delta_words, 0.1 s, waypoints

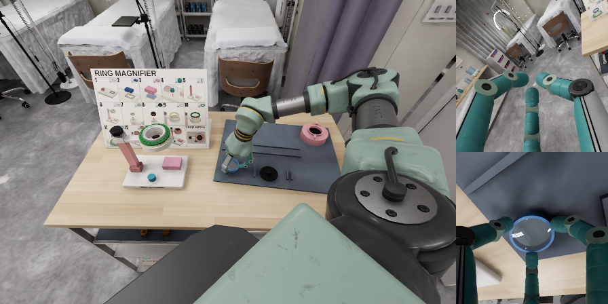R 15 592 462, -22 98 2, 39 11 -91, 53, tips 0 -35 146, 30 17 146, -30 17 146. L -514 300 -204, -41 10 91, 90 18 39, 12, tips 0 14 147, 12 -7 146, -13 -7 146. Base. Head -40 49. Camera 1422, 0 75 66, 100 0 0

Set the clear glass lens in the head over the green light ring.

R up 6 tipaway 0 close 15t500507498i490495498m510495497 L right 0 tipaway 0 open 1t500500500i500500500m500500500 B500500500 E501500
